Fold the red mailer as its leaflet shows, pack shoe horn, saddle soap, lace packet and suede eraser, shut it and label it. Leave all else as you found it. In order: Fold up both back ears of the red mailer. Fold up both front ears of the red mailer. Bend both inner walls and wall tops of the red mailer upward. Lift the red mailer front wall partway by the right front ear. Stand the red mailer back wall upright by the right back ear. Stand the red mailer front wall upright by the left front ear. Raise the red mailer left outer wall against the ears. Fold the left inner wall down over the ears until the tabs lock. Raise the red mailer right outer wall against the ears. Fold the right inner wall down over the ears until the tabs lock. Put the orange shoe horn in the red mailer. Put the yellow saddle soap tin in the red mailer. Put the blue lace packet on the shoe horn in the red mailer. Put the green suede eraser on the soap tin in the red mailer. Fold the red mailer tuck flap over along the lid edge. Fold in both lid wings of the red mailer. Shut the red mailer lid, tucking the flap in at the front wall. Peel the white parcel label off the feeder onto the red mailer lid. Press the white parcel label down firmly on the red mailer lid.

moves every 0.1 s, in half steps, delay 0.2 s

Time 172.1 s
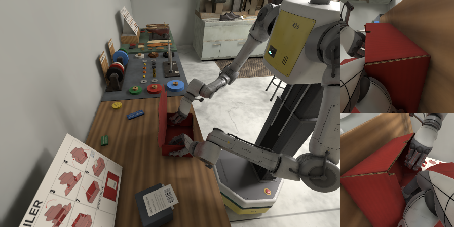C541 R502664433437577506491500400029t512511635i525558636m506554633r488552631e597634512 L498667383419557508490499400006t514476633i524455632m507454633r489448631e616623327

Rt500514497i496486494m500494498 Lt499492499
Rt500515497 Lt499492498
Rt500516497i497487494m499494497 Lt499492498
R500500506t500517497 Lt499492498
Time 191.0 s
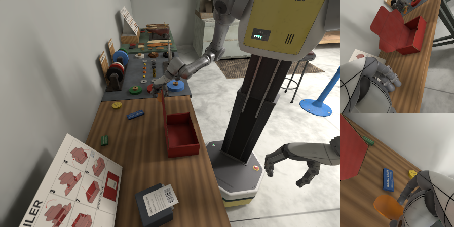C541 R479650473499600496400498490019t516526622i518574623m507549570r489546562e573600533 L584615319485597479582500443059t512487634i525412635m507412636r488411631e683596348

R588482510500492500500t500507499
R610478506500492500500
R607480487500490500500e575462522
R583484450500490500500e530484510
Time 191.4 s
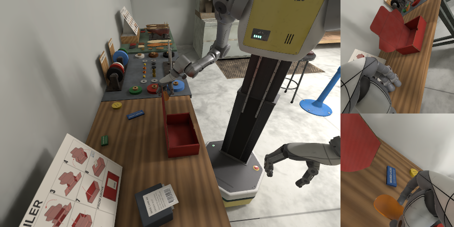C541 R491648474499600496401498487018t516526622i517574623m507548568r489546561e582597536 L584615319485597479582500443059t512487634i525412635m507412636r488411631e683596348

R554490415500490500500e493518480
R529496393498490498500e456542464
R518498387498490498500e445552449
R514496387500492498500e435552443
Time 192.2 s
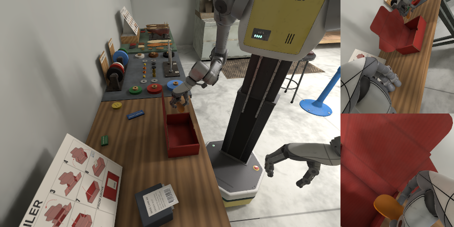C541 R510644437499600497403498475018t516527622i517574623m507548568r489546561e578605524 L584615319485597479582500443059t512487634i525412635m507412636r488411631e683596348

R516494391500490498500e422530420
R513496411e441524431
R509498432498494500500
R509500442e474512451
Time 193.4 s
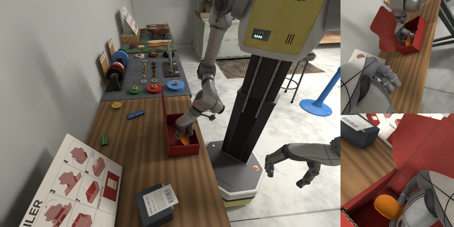C541 R512663395499600497406498465018t516527622i517574624m507548568r489546561e553616493 L584615319485597479582500443059t512487634i525412635m507412636r488411631e683596349

R500538504
R500518504t500506499i501494498
Rt500503500i501496499
Rm500500502r500499502
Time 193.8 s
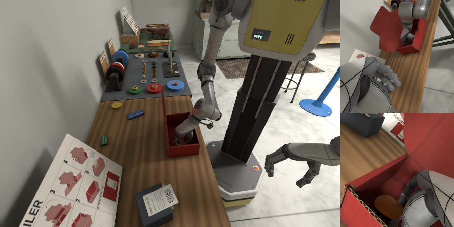C541 R512674396499600496406498465018t516527622i517574623m507548568r489546561e553617493 L584615319485597479582500443059t512487634i525412635m507412636r488411631e683596349

Rt500504499
Rt500503499
Rt500501500i500499500m500500499r500501499
Rt500500501i500501500m500500498r500501498
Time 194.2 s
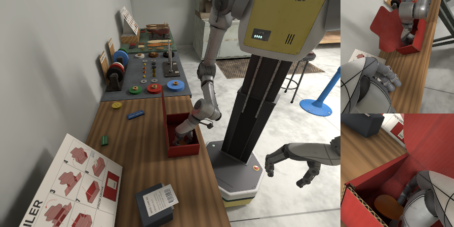C541 R512674396499600496406498465019t516526622i518574623m507548570r489545563e553617493 L584615319485597479582500443059t512487634i525412635m507412636r488411631e683596349

R502500502t500499500
Ri500501500
Rt500498500i500501500
Rt499496500i499503500
Rt499492500i499508500m500499504r500499503
Rt499491501i499509500m500499507r500498506
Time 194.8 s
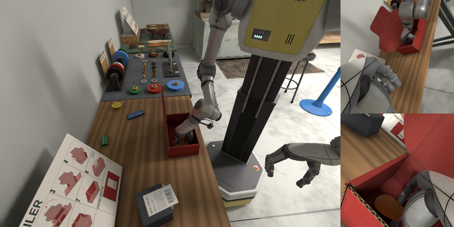C541 R512674396499600496406498465021t516525622i518576623m507548568r489546561e553617493 L584615319485597479582500443059t512487634i525412635m507412636r488411631e683596349

Rt499492501i499508500m500498508r500497507
Ri499503500m500500506r500499506
Ri500499500m500500505r500499504
R500498504t499496501i500497500r500500503
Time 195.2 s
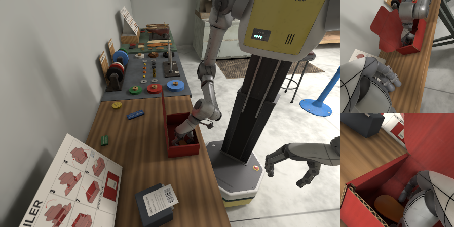C541 R512674395499600496406498465031t515519622i516585623m507547575r489544566e553617493 L584615319485597479582500443059t512487634i525412635m507412636r488411631e683596349

R500494504
R500488502t499498501
R502472502t500502500
R506452502t501504499
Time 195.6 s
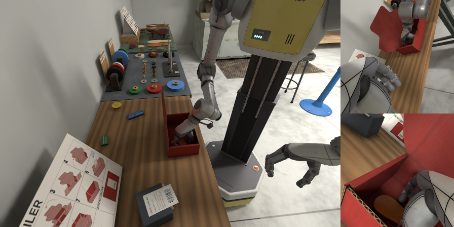C541 R512673396499600496406498465034t514515622i516583623m507547580r489543571e553617493 L584615319485597479582500443059t512487634i525412635m507412636r488411631e683596349

R510422505e498498502
R514400503e496500496
R514388503t500501500e499502488
R514394505e501504480
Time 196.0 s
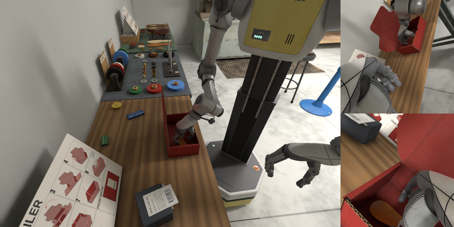C541 R513664396499600496406498465031t514518622i516583623m507547580r489544571e554616494 L584615319485597479582500443059t512487634i525412635m507412636r488411631e683596349

R510432505
R504474502
hold
hold
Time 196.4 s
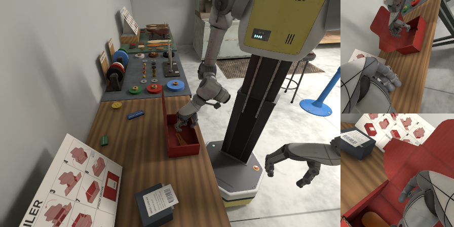C541 R516644396499600496406498465030t514519622i516583623m507547580r489544571e554617492 L584615319485597479582500443059t512487634i525412635m507412636r488411631e683596349

hold
hold
Rt500499502i500502503m500500503
Rt498493508i501511509m499503519r500498510
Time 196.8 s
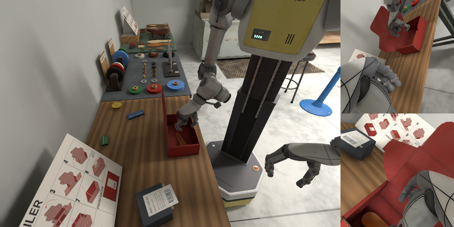C541 R516644396499600496406498465030t514519622i516583623m507547580r489544571e554617491 L584615319485597479582500443059t512487634i525412635m507412636r488411631e683596349

Rt496482512i503521512m499518541r499507537
Rt495476508i506521508m499550548r498536556
Rt497480502i505513502m501561532r500565545
Ri505507499m501544512r500560520
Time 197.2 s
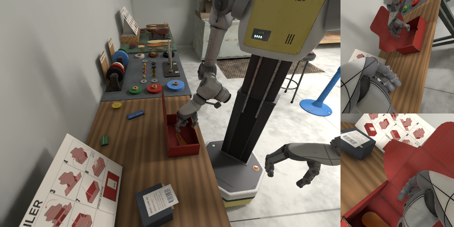C541 R516644396499600496406498465047t512510631i517596633m505550603r488541587e554617491 L584615319485597479582500443059t512487634i525412635m507412636r488411631e683596349

Rm501521501r501530503
Rr500512499
Ri501501500r500505499
hold
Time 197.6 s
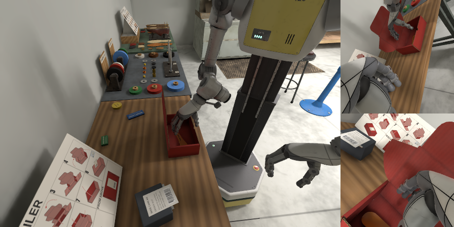C541 R516644396499600496406498465104t509491633i524611635m506611636r489608632e554617491 L584615319485597479582500443059t512487634i525412635m507412636r488411631e683596349

hold
hold
hold
hold
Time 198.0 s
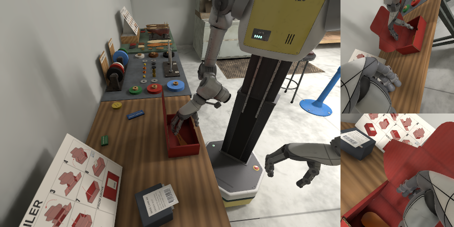C541 R516644396499600496406498465104t509490633i525613635m506613635r489613631e554617491 L584615319485597479582500443059t512487634i525412635m507412636r488411631e683596349

hold
hold
hold
hold
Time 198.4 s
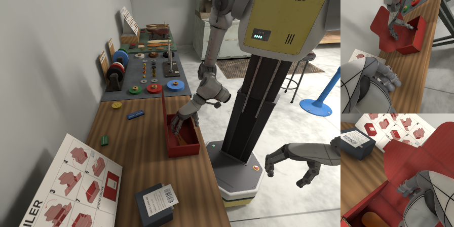C541 R516644396499600496406498465104t509490633i525612635m506613635r489613631e554617491 L584615319485597479582500443059t512487634i525412635m507412636r488411631e683596349

hold
hold
R496500548t501505501i500498501m500498500r500498500
R491502594500502500500t501507501i500495501m500495500r500495500
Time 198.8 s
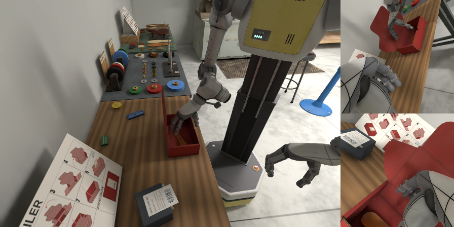C541 R516644396499600496406498465104t509490633i525612635m506613635r489613631e554617491 L584615319485597479582500443059t512487634i525412635m507412636r488411631e683596349

R488504616498504500500r500495500
R488504616500506500500i500496500m500495500r500495500e512466609
R488504614i500499500m500499500r500496500e510458609
R486506611500504500500t500509501i500497501m500498500e515452607
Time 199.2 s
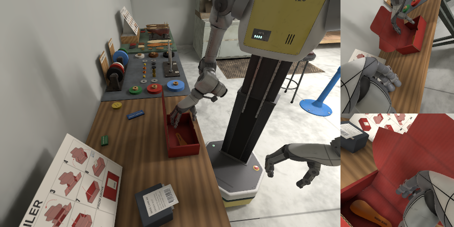C541 R515644411499600496406498466095t510497634i525608636m506609635r489609631e557614506 L584615319485597479582500443059t512487634i525412635m507412636r488411631e683596349

R488506612500504500500t500501500i500500499e519444607
R488504614500506500500t500502500i500500499e521436603
R488504616t500510500i500495500m500496500e523428599
R488504614500504500500t500497499i500499500m500499500e523422593
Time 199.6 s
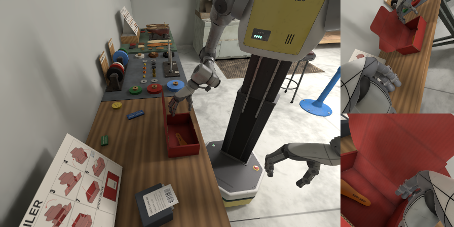C541 R512645434499600496405498469087t511502635i525605636m506606635r489605631e560603530 L584615319485597479582500443059t512487634i525412635m507412636r488411631e683596348

R488504614502506500500e524418585
R484504611t499492499m500501500e524416577
R467504600500504500500e507424562
R444504583500506500500e484440545
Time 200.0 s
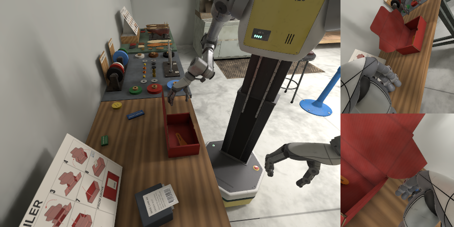C541 R510646458500600496404498472087t510501634i525603636m506604635r489605631e565587550 L584615319485597479582500443059t512487634i525412635m507412636r488411631e683596348

R413502554500506502500e451466524
R392500529500506502500e426486504
R385498512e414496494
R387496508502504500500e415496488
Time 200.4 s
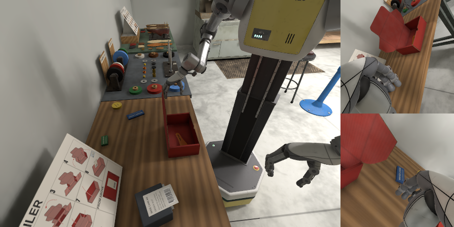C541 R499647475500600496403499475090t510498633i525604636m506605635r489605631e561574560 L584615319485597479582500443059t512487634i525412635m507412636r488411631e683596348

R390496506502506502500e417494486
R392496506500506502500
R392496506500504502500
R392496506500504502500
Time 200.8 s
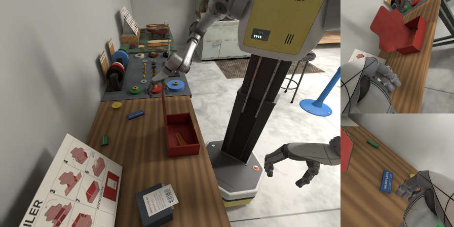C541 R474647478500600496402499479090t510498633i525604635m506605635r489605631e543572558 L584615319485597479582500443059t512487634i525412635m507412636r488411631e683596348

R390496506500504502500
R390498506500504502500
R392496506502506502500e426488466
R392496506e428488462
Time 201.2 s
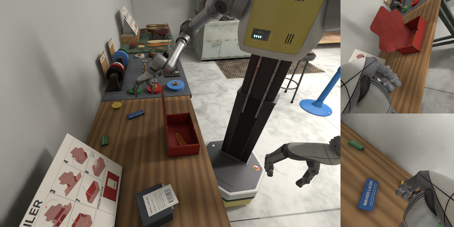C541 R451647479499600496402499482090t510498633i525604635m506605635r489605631e528571554 L584615319485597479582500443059t512487634i525412635m507412636r488411631e683596348

R392496506500504502500e432492456
R396496507500504502500
R414496506500504502500
R434498503
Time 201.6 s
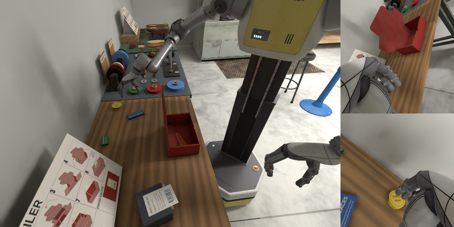C541 R427647480499600496401499485090t510498633i525604635m506605635r489605631e512568546 L584615319485597479582500443059t512487634i525412635m507412636r488411631e683596349

R444500503500502500500
R448504503500504500500
R452524504
R462550502
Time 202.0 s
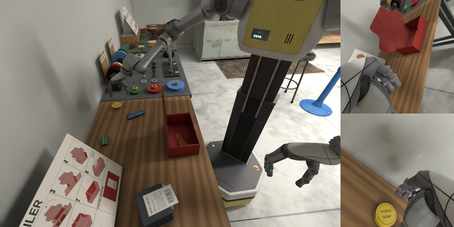C541 R411647481500600496401499487090t510498633i525604635m506605635r489605631e503567538 L584615319485597479582500443059t512487634i525412635m507412636r488411631e683596349

R478566501
R496570500
R506544500
R506514500
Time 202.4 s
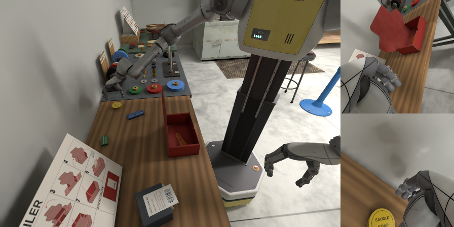C541 R402656482500600496401499488090t510498633i525604635m506605635r489605631e499573529 L584615319485597479582500443059t512487634i525412635m507412636r488411631e683596349

hold
R504498500
hold
hold
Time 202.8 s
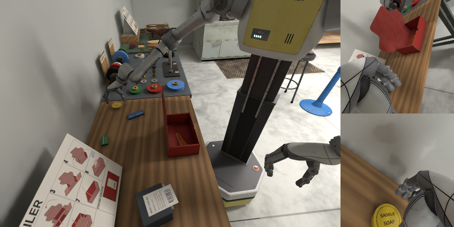C541 R402662482499600496401499488090t510498633i525604635m506605635r489605631e499577525 L584615319485597479582500443059t512487634i525412635m507412636r488411631e683596349

R502496500
hold
hold
R504496500
hold
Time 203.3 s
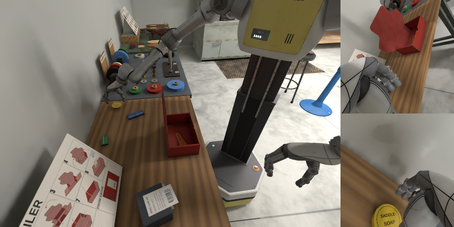C541 R402662482499600496401499488090t510498633i525604635m506605635r489605631e500577525 L584615319485597479582500443059t512487634i525412635m507412636r488411631e683596349

hold
R502522496t500503500i500498500m500497500r500497500
R500544494t500508501i500497501m500498500
R502548494t500502500i500499500m500499500r500499500
R502534498i500499500m500499500r500499500
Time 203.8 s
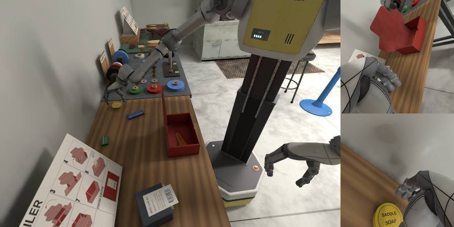C541 R402665481499600496401499488087t510499634i525603636m506603635r489603631e500578524 L584615319485597479582500443059t512487634i525412635m507412636r488411631e683596349

R502518500
hold
hold
hold
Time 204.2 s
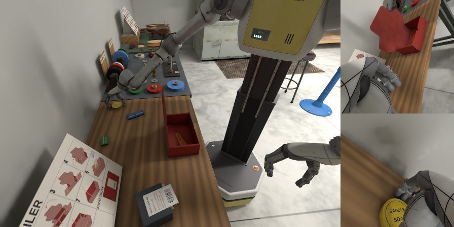C541 R401671481499600496401498488085t510501634i525601636m506602635r489602631e500583519 L584615319485597479582500443059t512487634i525412635m507412636r488411631e683596349

Rt500503500m500498500r500498500
Rt501506500i500497499m500495500r500495500
Rr500495500
Rt501506500i500496500m500495500r500495500
Rt501506500i500494500m500495500r500495500
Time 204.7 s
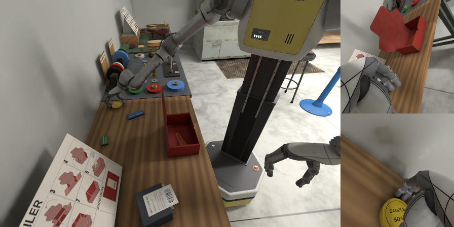C541 R401671481499600496401498488080t511503633i525599635m506600635r489598631e500583518 L584615319485597479582500443059t512487634i525412635m507412636r488411631e683596349

Rt501506500i500493500m500495500r500495500
Rt501506500i500494500m500495500r500495500
Rt501506501i500494501m500495501r500495500
Rt501506501i500494501m500495501r500495500
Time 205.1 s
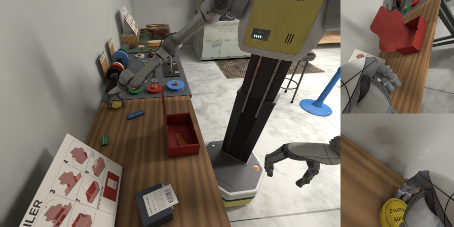C541 R402671481499600496401499488070t512508633i525592635m506595635r489592631e500583518 L584615319485597479582500443059t512487634i525412635m507412636r488411631e683596349

Rt500501500i500495500m500495500r500495500
Ri500501500m500495500r500495500
Rm500495500r500495500
Rm500495500r500495500
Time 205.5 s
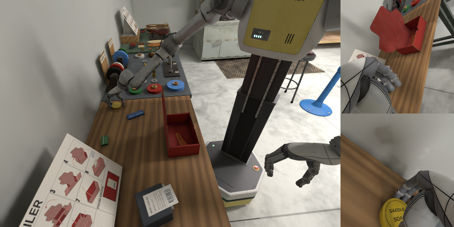C541 R401671481499600496401498488064t512509634i525588636m506591635r489586631e500583518 L584615319485597479582500443059t512487634i525412635m507412636r488411631e683596349

Rt500506500i500497499m500499500r500501500
Rt501514500i500493499m500498500
Rt501520499i499491499m500496499
R504498502t501520498m500495499r500498500
R504488500t501519498i499490499m500493499
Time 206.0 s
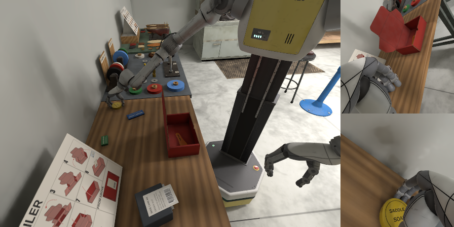C541 R401671481499600496401498488062t512510634i525588635m506590635r489585631e500583518 L584615319485597479582500443059t512487634i525412635m507412636r488411631e683596349

R502470500t501519498i499489499
R502436500t501518498e492464540
R504406502t501518498r500497500e489446554
R504394502t501519498e487436553
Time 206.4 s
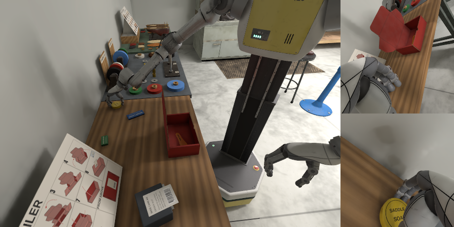C541 R402668481499600496401499488061t512512634i525588635m506590635r489584631e500582520 L584615319485597479582500443059t512487634i525412635m507412636r488411631e683596349

R502398500500500500500t501519498e486438543
R502434498t501519498e489458525
Rt501519498e494482508
Rt501519498
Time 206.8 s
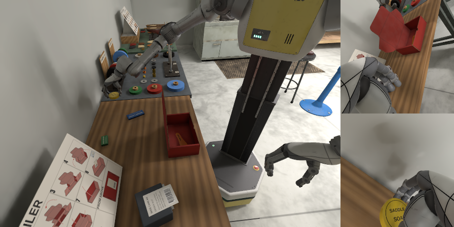C541 R402648481498600496401498488061t512511634i525588635m506590635r489584632e498570531 L584615319485597479582500443059t512487634i525412635m507412636r488411631e683596349

Rt500519498
R512496503t500519498
R550496501500496500500t500519498
R592496497500494500500t500519498r500497499
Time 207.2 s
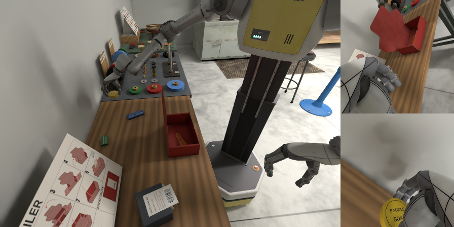C541 R402647481499600496401499488061t512511634i525588635m506590635r489584632e498568533 L584615319485597479582500443059t512487634i525412635m507412636r488411631e683596348

R614496496500494500500t500519498
R618498496500494500500t500519498
R618498496500492500500t500519498r500498500
R616500494500492500500t500519498e564500545
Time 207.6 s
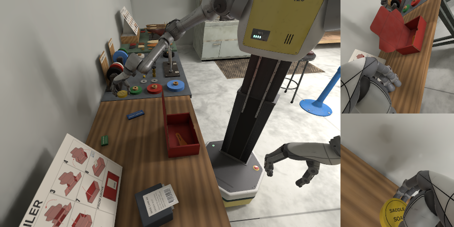C541 R420646480499600496401498485061t512511634i525588635m506590635r488583631e506568541 L584615319485597479582500443059t512487634i525412635m507412636r488411631e683596349

R616500494498492500500t500519498
R618500496498492498500t500519498
R618498496500492498500t500519498
R618498494500492498500t500519498
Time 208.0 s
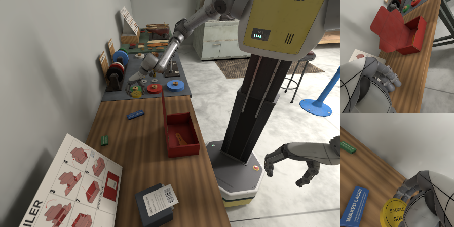C541 R444647479498600496402497479061t512511634i525588635m506590635r488584631e521569551 L584615319485597479582500443059t512487634i525412635m507412636r488411631e683596349

R618500494500492498500t500519498e569504528
R616500496500492500500t500519498e571502526
R616500496500492500500t500519498
R612500496498492498500t500519498
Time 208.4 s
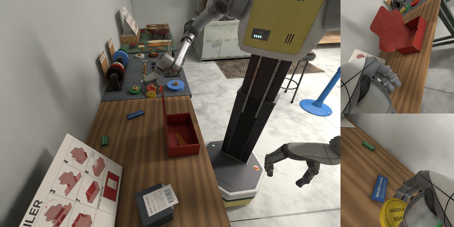C541 R468647478499600496403498474061t512511634i525588635m506590635r488584631e536571557 L584615319485597479582500443059t512487634i525412635m507412636r488411631e683596349

R592498497498494498500t499519498
R572498498500496498500t499519498
R562500497500496498500t499519498e540498506
R562500495500496500500t499519498e540498504
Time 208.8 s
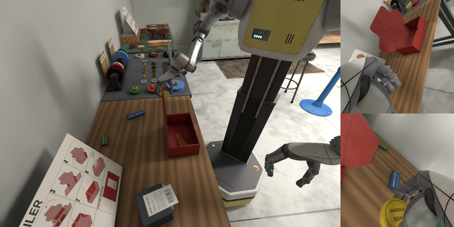C541 R489646476499600496405498470061t512511634i525588635m506590635r488583631e552572561 L584615319485597479582500443059t512487634i525412635m507412636r488411631e683596348

R573498478500494500500t499519498r501498500
R580496454500492500500t499519498
R562492423500490498500t499519498
R535490400498492498500t499519498e475572445
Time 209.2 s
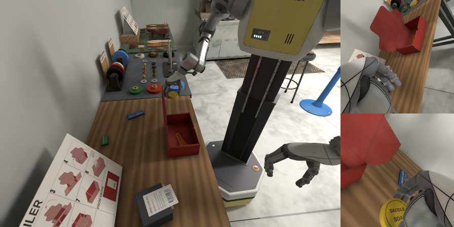C541 R503646473499600496406498466061t512511634i525588635m506590635r489584632e562572561 L584615319485597479582500443059t512487634i525412635m507412636r488411631e683596348

R516490387498492498500t499519498r500497499e458582430
R510490386500492500500t499519498e456584418
R510490386500492500500t499519498e459580408
R512494388500492498500t499519498r500498500
